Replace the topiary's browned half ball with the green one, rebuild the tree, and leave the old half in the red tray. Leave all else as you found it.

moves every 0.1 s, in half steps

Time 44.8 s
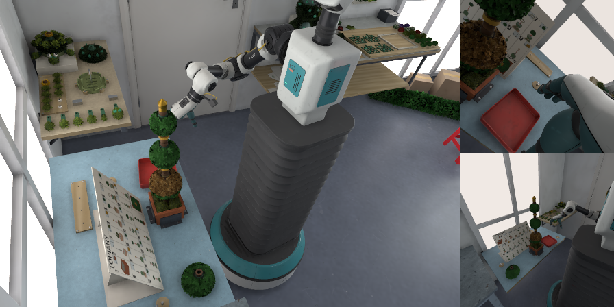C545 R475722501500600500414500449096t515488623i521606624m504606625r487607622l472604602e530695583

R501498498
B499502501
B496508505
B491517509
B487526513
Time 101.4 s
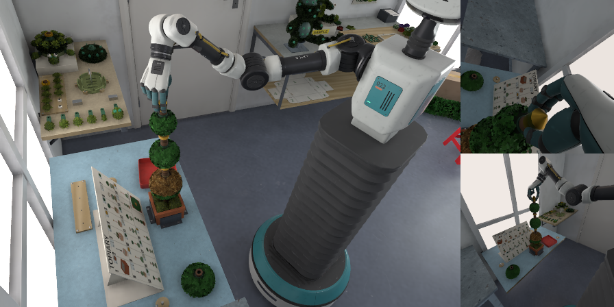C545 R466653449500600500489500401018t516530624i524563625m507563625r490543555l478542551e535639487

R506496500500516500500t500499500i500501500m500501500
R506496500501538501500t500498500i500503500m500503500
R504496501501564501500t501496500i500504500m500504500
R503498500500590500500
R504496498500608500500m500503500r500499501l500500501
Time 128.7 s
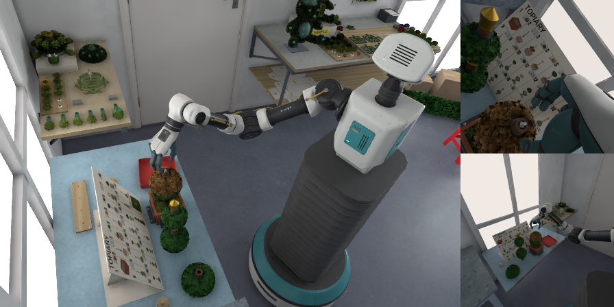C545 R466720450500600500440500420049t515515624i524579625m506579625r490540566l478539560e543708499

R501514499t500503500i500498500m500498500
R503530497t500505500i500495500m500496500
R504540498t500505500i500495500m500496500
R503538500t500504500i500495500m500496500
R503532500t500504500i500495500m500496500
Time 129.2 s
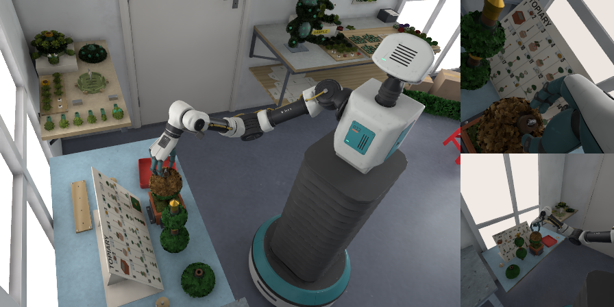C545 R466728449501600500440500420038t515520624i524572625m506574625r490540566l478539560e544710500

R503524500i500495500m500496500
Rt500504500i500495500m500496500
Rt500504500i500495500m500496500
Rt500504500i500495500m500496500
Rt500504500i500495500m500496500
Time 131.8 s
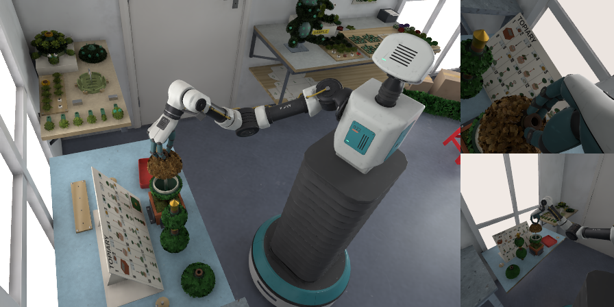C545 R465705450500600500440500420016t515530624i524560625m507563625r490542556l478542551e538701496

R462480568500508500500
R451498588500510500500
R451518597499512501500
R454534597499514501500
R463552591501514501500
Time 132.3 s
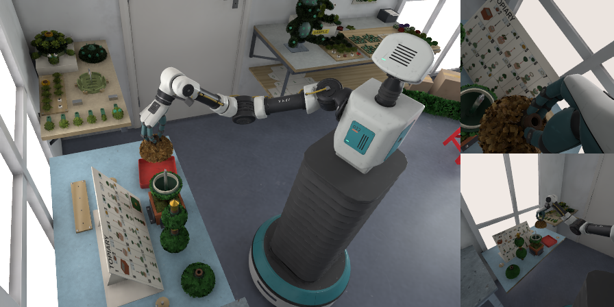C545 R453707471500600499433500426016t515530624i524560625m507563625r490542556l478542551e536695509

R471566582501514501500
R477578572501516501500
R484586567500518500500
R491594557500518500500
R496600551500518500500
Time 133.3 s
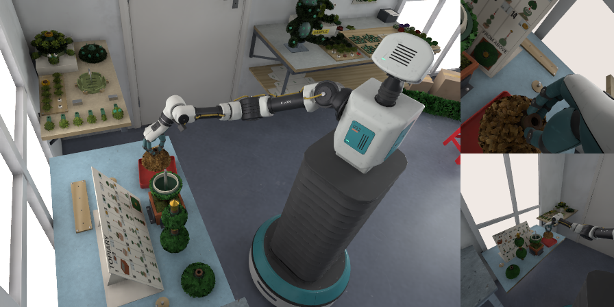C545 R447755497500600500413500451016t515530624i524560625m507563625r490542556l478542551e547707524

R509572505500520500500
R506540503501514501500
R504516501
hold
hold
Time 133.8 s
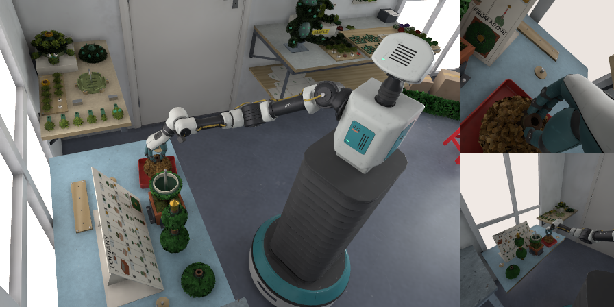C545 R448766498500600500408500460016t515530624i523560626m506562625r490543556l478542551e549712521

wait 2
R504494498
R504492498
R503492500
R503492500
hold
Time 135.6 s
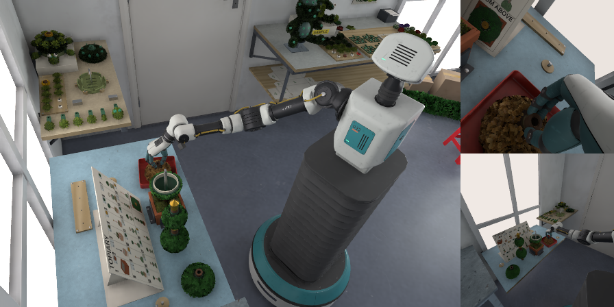C545 R449776498500600500408500460016t515530624i523560626m506562625r490543556l478542551e549713517

hold
hold
R503496500500498500500t501507498i500496499m500497498
R503494500500496500500t501500500i500501500m500499500
R503494500499494501500t500498500i500502500m500502500
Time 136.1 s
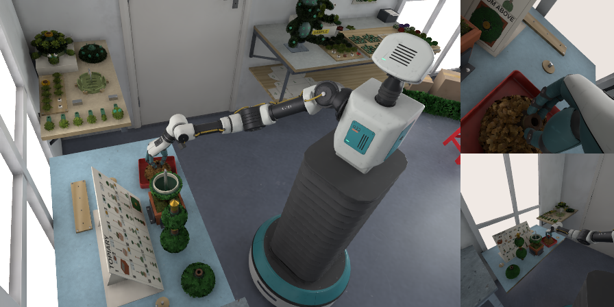C545 R448776498500600500409500459018t515529625i524561626m506563625r490543556l478542551e549713516

R503490500t500496500i499504500m500504500
R503472500500502500500t500490500i500513500m500511500r500499502l500499501
R504452498500504500500t500486499i500517499m500514500r500498504l500499504
R506444500500496500500t500490499i500512499r500499503l500499503
R510444498500482500500t500496500i500505500r500499506l501498503
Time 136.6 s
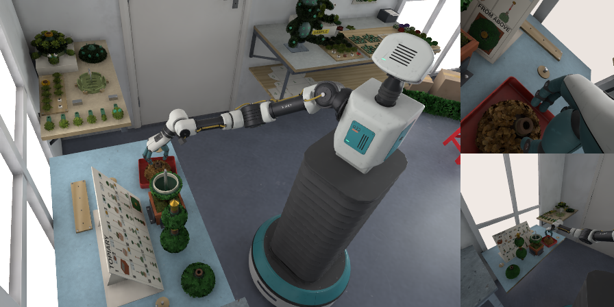C545 R449768498500600500410500456048t515515624i523578625m506578625r490541560l478540555e549712521

R515436489500470500500m501501500l501498503
R523422481500462500500r500499505l501499503
R534408469500460500500r500500502
R544400459500462500500r500500502l500500502
R550400448499464499500
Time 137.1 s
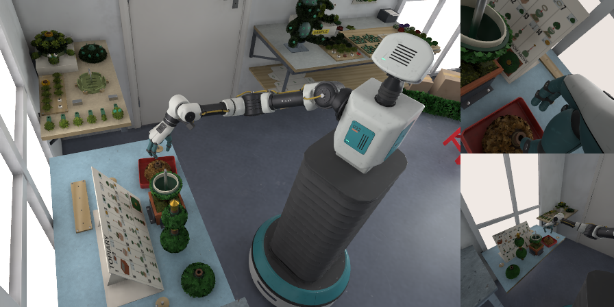C545 R455748491499600500428500431048t515515624i523578626m507578625r490540566l478539559e549705531

R551406441499468499500
R553412434499472499500
R555416428499474499500
R555420423500478500500
R555426417500480500500
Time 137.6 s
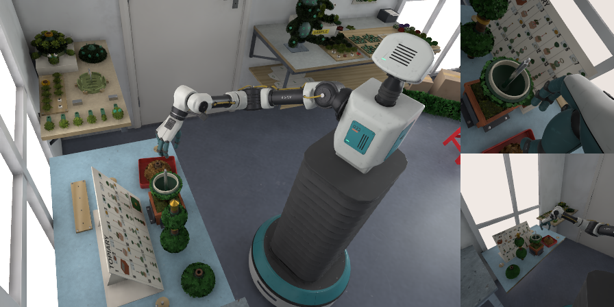C545 R468728474499600500445500416048t515515624i523578626m507578625r490540566l478538559e547700534

R555434412500482500500
R553440410499484499500
R553446405499486499500
R553452402500488500500
R551460398500490500500
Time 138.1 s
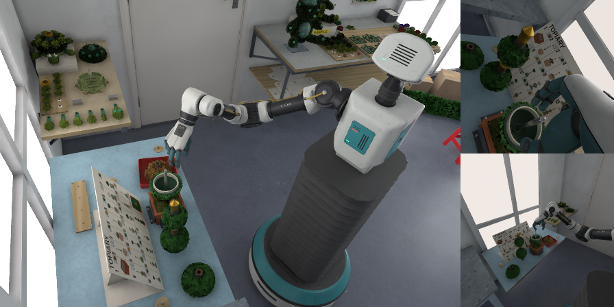C545 R481715451499600500456500410048t515515624i523578626m507578625r490540566l478538559e545708515

R550466396500492500500
R548474392500494500500
R547482391500496500500
R545494389
R542504389500498500500
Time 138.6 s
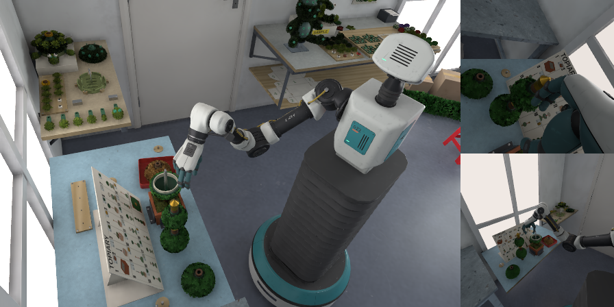C545 R491711427500600500460500408048t515515624i523578626m507578625r490540566l478538559e549714482

R540514389
R535524391500500500500
R533536394500504500500
R531548398501506501500
R527560406500508503500
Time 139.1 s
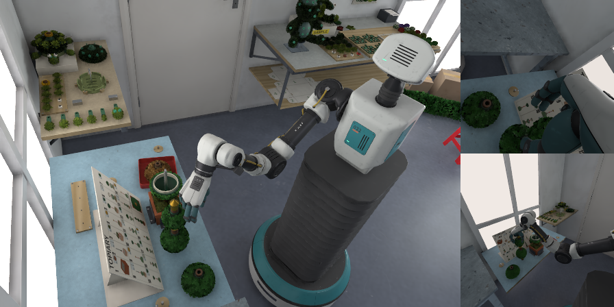C545 R500720397500600500458500409048t515515624i523578626m507578625r490540566l478538559e563714457

R525570411499510501500
R521584421500512500500
R517592431500512500500
R512602446499512501500
R508608456499514501500
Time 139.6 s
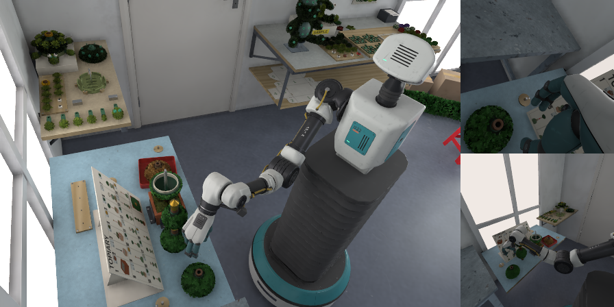C545 R503743380501600500449501414048t515515624i523578626m507578625r490540566l478538559e574715447

R506610470499516501500
R505606480499516501500
R504590490499512501500
R503566497499510501500
R500532500
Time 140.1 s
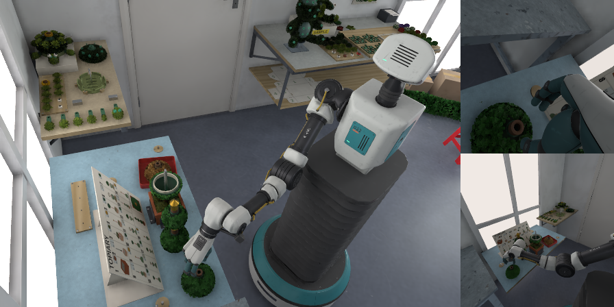C545 R504765376500600500441500420048t515515624i523578626m507578625r490540566l478538559e578717447

R501510501
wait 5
R501498501
hold
hold
hold
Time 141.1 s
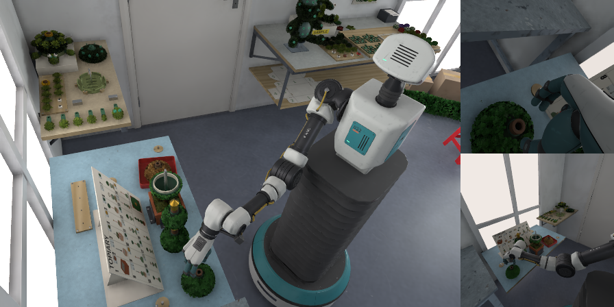C545 R504766376500600500440500420048t515515624i523578626m507578625r490540566l478538559e578717447

R506510500t500505500i500495500m500495500
R508526500
R510538501t500505500i500495500m500495500
R508538500t500505500i500494500m500495500
R506532500i500494500m500496500
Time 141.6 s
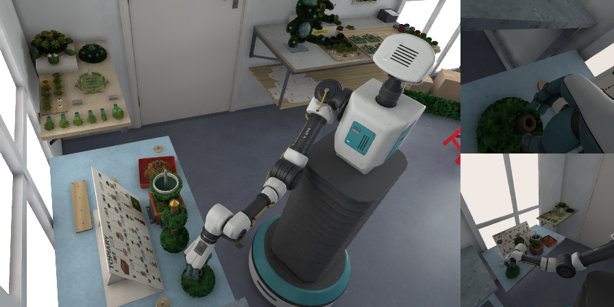C545 R505773376500600500440500420035t515521625i523572626m507572625r490540566l478538559e578718448

R503522500t500504500i500494500m500495500
R501510501t500505500i500494500m500496500
R501502501500500500500t500505500i500494500m500496500
Rt500505500i500494500m500495500
R503496500t500505500i500494500
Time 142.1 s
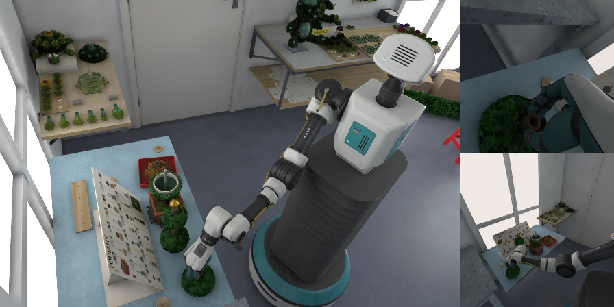C545 R505776376500600500440500420020t515528625i524562626m507564625r490540566l478538559e578718448

Rt500500499i500499499m500495500
Rt500500499m500495500
Rm500495500
Rt501504500i500498500m500500499
Rt501510498i499495499m499499498r500500498l501501499
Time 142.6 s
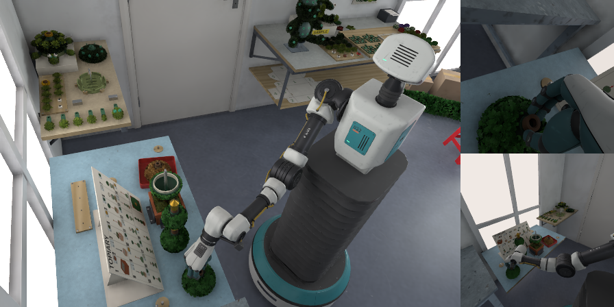C545 R505776376500600500440500420019t515526624i524562625m507560625r490540566l478538559e578718448

Rt501511498r500500497l501501497
Rm500497499r500500497
Rt501510497i499494498m500496499r500500497l501500497
Rr500500497
Rr500500497l500501498
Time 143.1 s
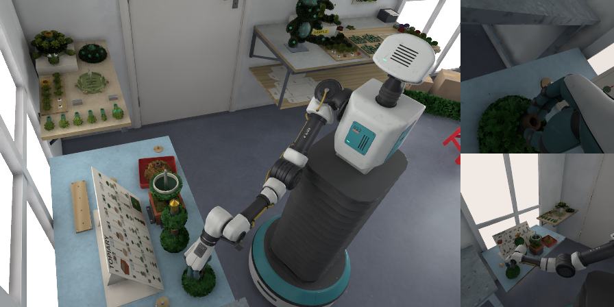C545 R505776376500600500440500420017t515529624i524561625m506560625r490540561l479539555e578718448

Rt501510498r500500497l500500498
hold
R503488500500498500500t501511498r500501497l500501498
R503474500500496500500t501511497i499494498
R504460504500488500500
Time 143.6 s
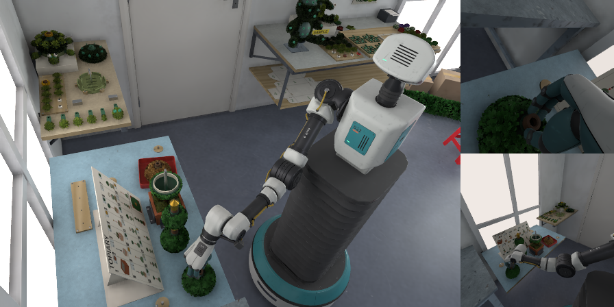C545 R505775376500600500441500419017t515529624i524561625m506560625r490541558l478541552e578718448

R510452510500476500500t501511497i499493498r500501499l500501499
R522440520500466500500
R534426534500462500500t501512497m500496498r500501499
R543414551500462500500t501514496i499492497m500495498r499501499
R545410563500464500500
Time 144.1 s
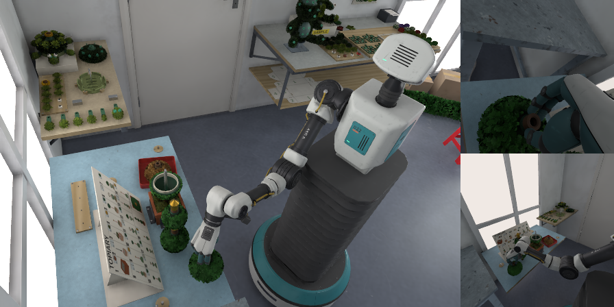C545 R510759382500600500464499407016t514529624i524561625m506560625r490542556l478542551e580723453

R542410572501468499500
R536410576501474499500
R524410580501480499500
R515408582501484499500
R502410586501488499500
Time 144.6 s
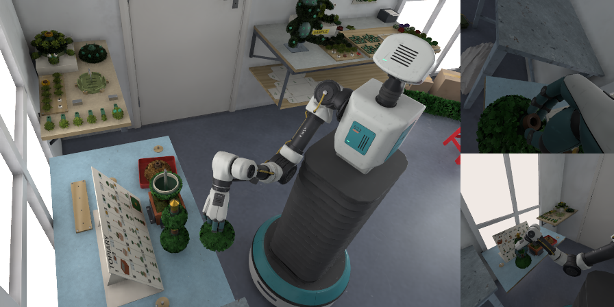C545 R518736403499600499486499401016t514529624i524561625m506560625r489543556l478542551e577728463

R491410587501490499500
R475412586
R464416584
R451420580501502499500
R441424576501506499500
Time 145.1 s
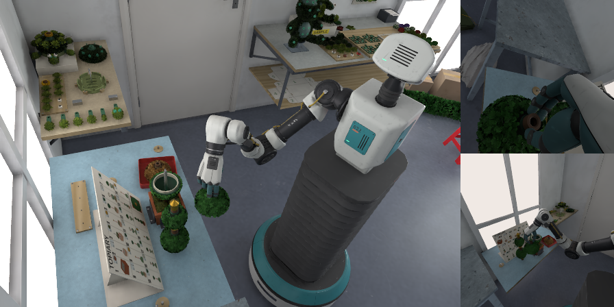C545 R509716424500600500489500401016t514529624i524561625m506560625r489543556l478542551e558722481

R432428573500508500500
R425436569499512499500
R416442564499516499500
R409450560500520500500t503514496i498492498
R403460555500524500500
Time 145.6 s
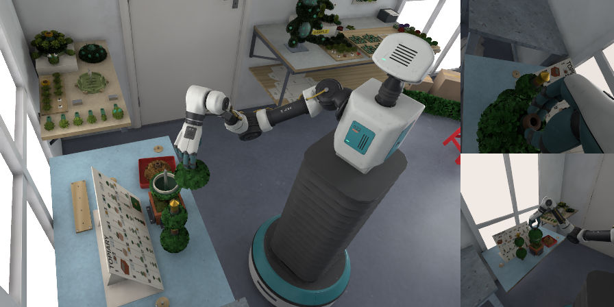C545 R490703439501600500478500402016t514529624i524561625m506560625r489543556l478542551e542707497

R399472551501528501500
R404486545501534501500
R416504534500540503500
R437520524500540503500
R464528513500534503500
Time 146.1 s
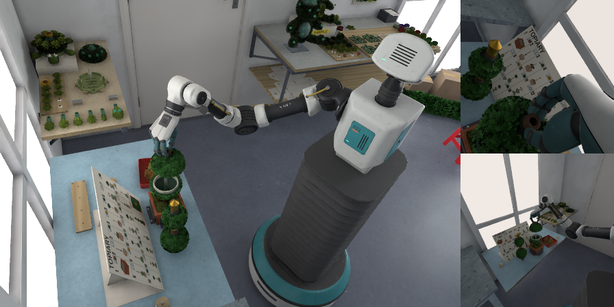C545 R467703449501600500448500414016t515529624i523561626m506560625r489543556l478542551e538699496

R485534505501526501500
R497534500501516501500
R501542499
R503554497
R501558499
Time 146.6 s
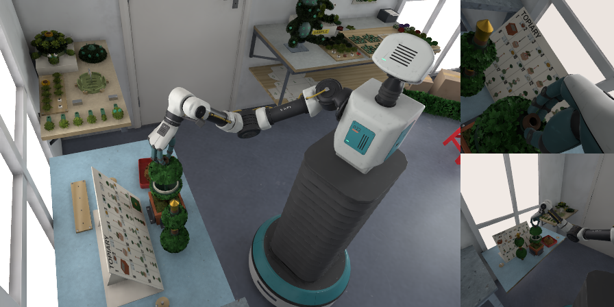C545 R465715449500600500440500420016t515529624i523561626m506560625r489543556l478542551e541705498

R503546500
R503532500
R503524500
R503518500t501513497i499490497
R504508501
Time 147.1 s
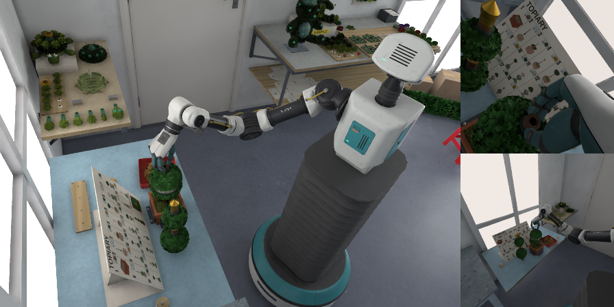C545 R465723449500600500440500420016t515529624i524561625m506560625r489543556l478542551e543709499

hold
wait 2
R503496500
R503498500
R503506500
R503518500
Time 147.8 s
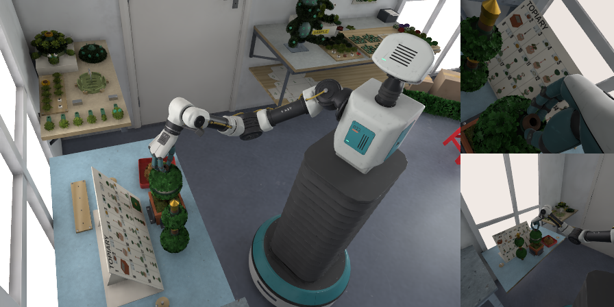C545 R465724449500600500440500420016t514529624i524561625m506560625r489543556l478542551e544709500

R503524500
R503522500
R503516500
R503512500t503514496m500496499
R503506500
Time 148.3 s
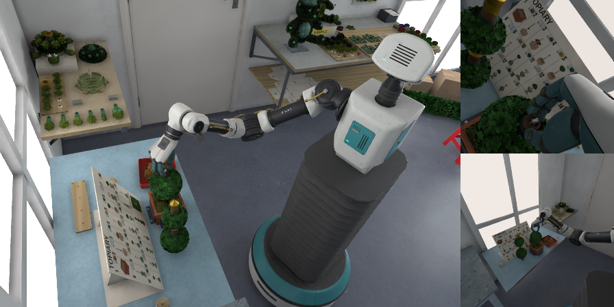C545 R465729449500600500440500420016t514529624i524561625m506560625r489543556l478542551e545711500

hold
hold
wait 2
R504498498
hold
R506498500
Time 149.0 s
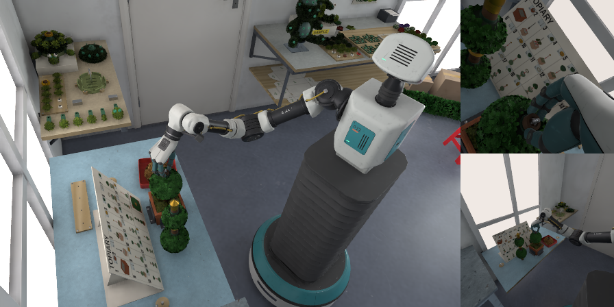C545 R465730449500600500440500420016t514529624i524561625m506560625r489543556l478542551e545711500

hold
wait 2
R503498500500498500500t501507498i499495498m500498499
R503498500500496500500t500501500i500499500m500499500
R503496500500494500500t500498500i500502500m500502500
R503494500500494500500t500496500i500504500m500505500
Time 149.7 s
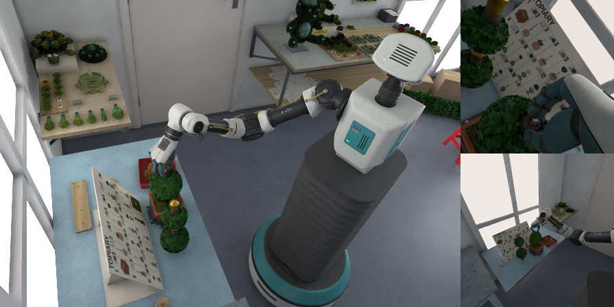C545 R465730449500600500443500418020t514527625i524562626m506562625r489543556l478542551e545711500

R503484500500498500500t501490500i500512500m500513500r500499502l500499501
R503472500500504500500t501486500i500517500m500517500r500499504l500500503
R503468500500506500500t501491500i500513500m500512500l500499503
R504472501500506500500i499506500r500499506l501498506
R503480500
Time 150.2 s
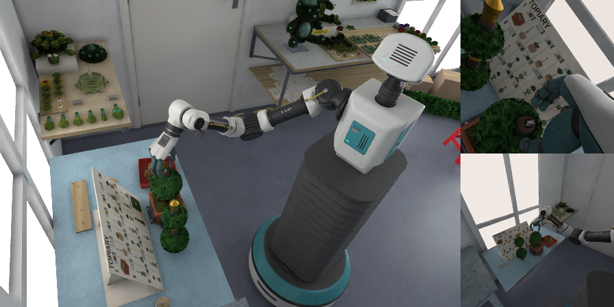C545 R466725449501600500440500420049t515515625i524579626m507578625r490541562l478539557e544710500

Rr500499505l500500503
Rt500501500i500499500r500500502l500500502
hold
Rr500500501
R503492500
R503482500l501500500e501486501
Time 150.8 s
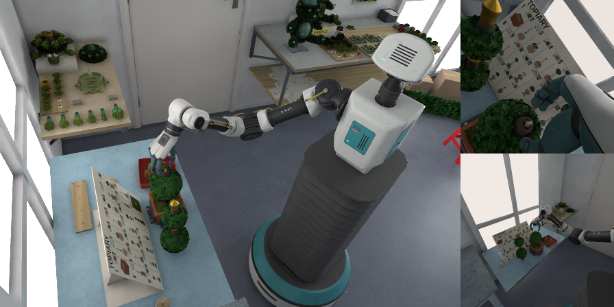C545 R465724449501600500440500420048t515515625i524578626m507578625r490540566l478539559e544709500

R503468500e503470500
R504454501500500503500e504454498
R504444501e504446496
R504436501e501440496
R504440498e501442493
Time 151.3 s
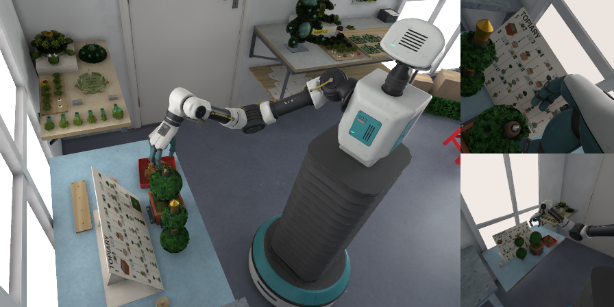C545 R465713449499600500440499420048t515515625i524578626m507578625r490540566l479539559e544699499

R503448497e503446494
R503454497e503448497
R503452500e501448499
R503452503500500500500e503448500
R504454501e501448499
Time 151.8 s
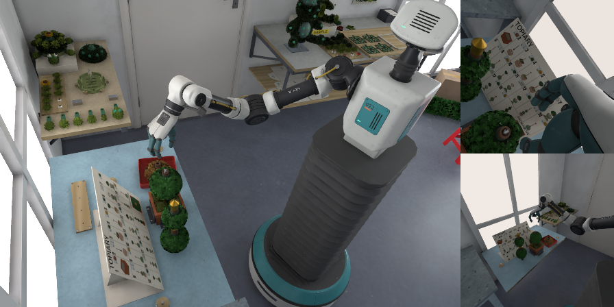C545 R465701449500600500440500420048t515515625i524578626m507578625r490540566l479539559e545686498

R503452500e501448499
R503454500e501450499
R503456500e501450499
R504454498e501450499
R504452498500500500500e501450499
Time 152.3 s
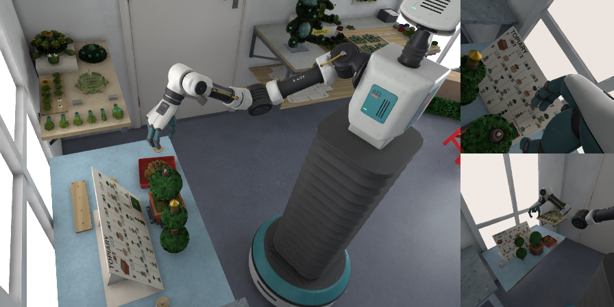C545 R465689449500600500440500420048t515515625i524578626m507578625r490540566l479539559e546674497

R504458498e500452500
R503470500e501462501
hold
hold
hold
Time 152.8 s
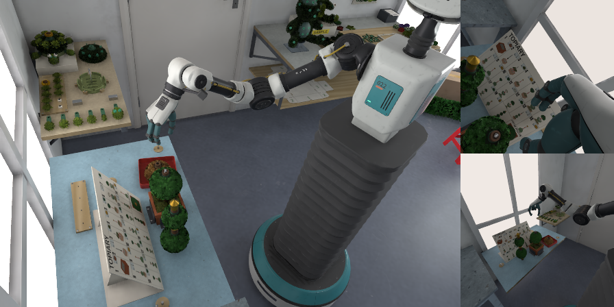C545 R465685449500600500440500420048t515515625i524578626m507578625r490540566l479539559e547667497

hold
hold
hold
R509508484
R514524464499500501500
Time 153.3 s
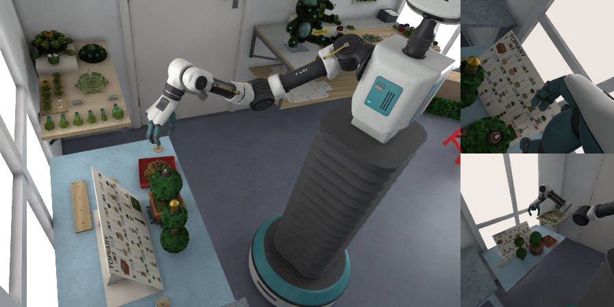C545 R466686447500600500440500420048t515515625i524578626m507578625r490540566l479539559e547667496

R523540437496500502500
R527540421
R532540410497500503500
R533534405
R534532404
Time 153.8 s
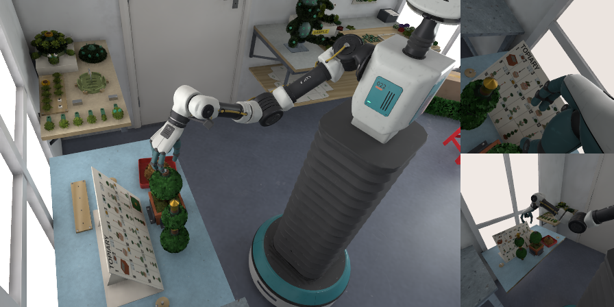C545 R472697427499600498440497420048t515515625i524578626m507578625r490540566l479539559e554673483

R536528405499500501500
R536528408
R532528415499500501500
R526524434
R519520455497500503500
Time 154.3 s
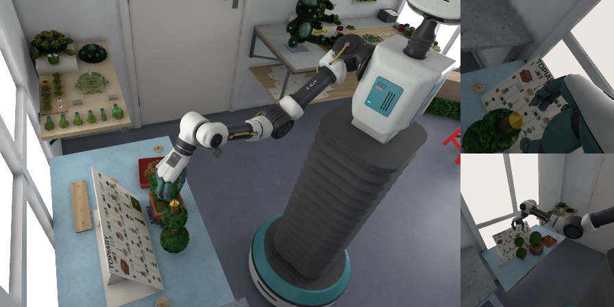C545 R479705406498600497440496420048t515515625i524578626m507578625r490540566l479539559e561673467

R511510480
R505502494
R503496500500500500500
hold
hold
R506514497t500505500i500494500m500495500
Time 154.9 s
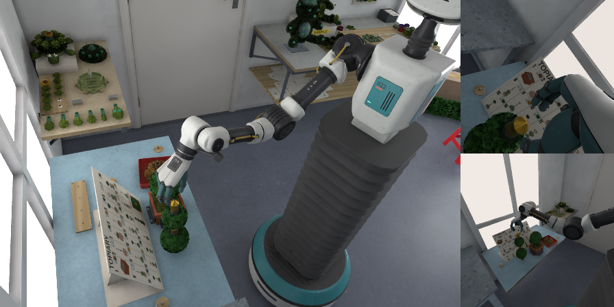C545 R480706405497600496440495420048t515515625i524578626m507578625r490540566l479539559e562673466

R507532498
R507546498t500505500i500494500m500495500
R506544500t500504500i500494500m500495500
R504536498t500504500i500494500m500495500
R503526500t500504500i500494500m500495500
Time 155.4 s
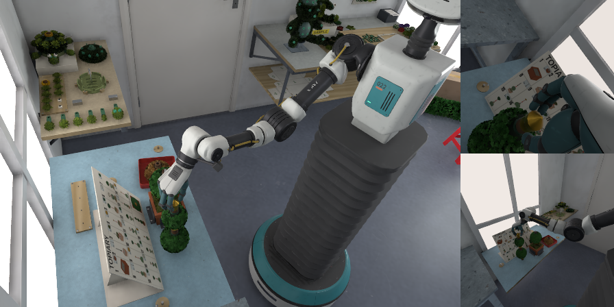C545 R480716404498600496440496420033t515522625i524569626m507571625r490540566l479539559e563675466

R503512500t500505500i500494500m500495500
Rt500505500i500494500m500495500
Rt500505500i500493500m500495500
Rt500505500i500493500m500495500
Rt500500499i500499499m500495500
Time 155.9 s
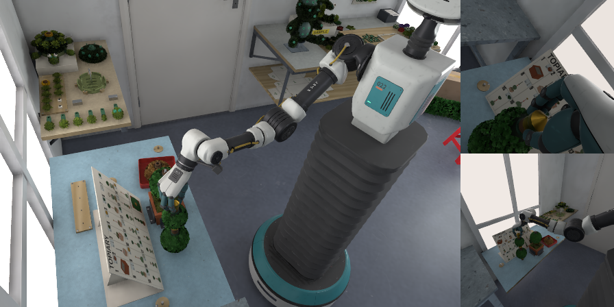C545 R480718404497600496440495420020t515527625i524561627m507563626r490540566l479539559e564675466

Rt500507498i499495498m500498499
Rt501517495i498491497m499495497r500500497l500500498
Rt502525493i498488496m499492496
Rt502519495i498490497m500493497r500500497l501500497
Rm500493497r500500497
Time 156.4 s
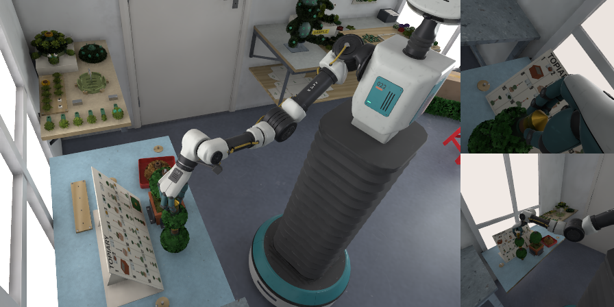C545 R480718404498600496440495420017t515528624i524560626m506562625r490540563l479539557e564675466

Rl501501498
Ri498489496r500500497l500501498
R503492500
R503488500r500501497l500500498
R503484500
R503480500t502519494m500492497r500501497l500501498
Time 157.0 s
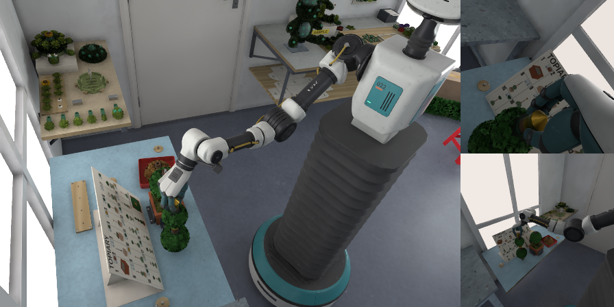C545 R480717404498600496440496420017t515528624i524560626m506562625r490541558l478540553e564675466

R503480500t503522493i498488496m500491496l500501498
R503478500500498500500t503524492i498487495m499490496r500501498
R501470501500494500500t503525491i497486495m499489495l500501499
R501456501500492500500r500501499
R503442503500490500500r500501499
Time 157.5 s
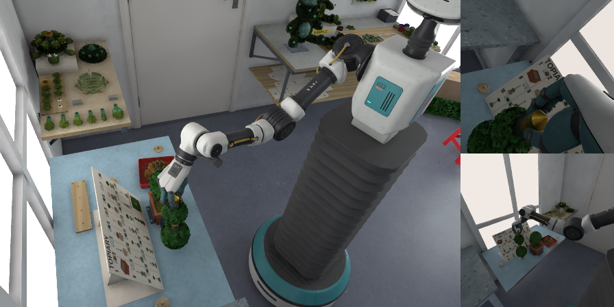C545 R480712405498600496443496418017t515529624i524560626m506562625r490542556l478542551e562674466

R502428504500486500500
R500416508500482500500
R496406513500480500500
R496398519500478500500
R494392524500478500500
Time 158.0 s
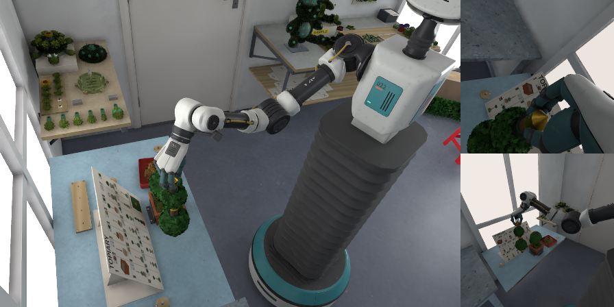C545 R479690408498600496458496410017t515529624i524560626m506562625r490543556l478542551e556668467

R493392531500478500500
R490394540500478500500
R489398547500480500500
R485402554500482500500
R484408561500484500500
